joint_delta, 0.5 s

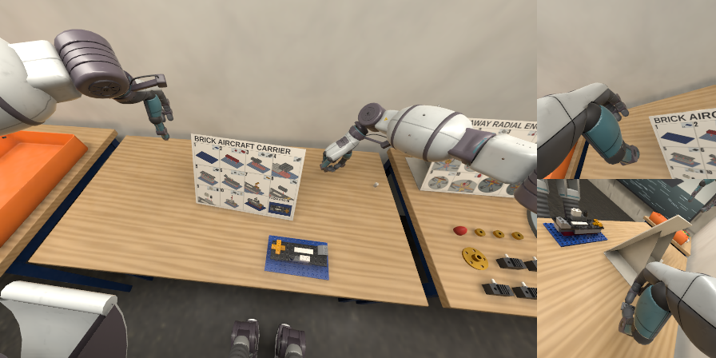R joints 87 42 -93 76 -63 68 91, 690 -200 90, 0 -4 -100, -37 93 -3, 2, tips 24 42 133, 27 72 136, 9 56 79. L joints 121 79 -108 129 55 -75 76, 588 386 350, 0 0 -100, -93 -36 0, 69, tips 21 -13 153, 30 -103 155, 6 -102 154. Torso joints 529. Base. Camera 150 9 734, 58 7 -81, 12 -99 0

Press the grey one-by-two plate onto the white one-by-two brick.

R517540462681462528497498t501508497i501492496m500500500 L499499499500499500501499t500500500m500500500 B500500500
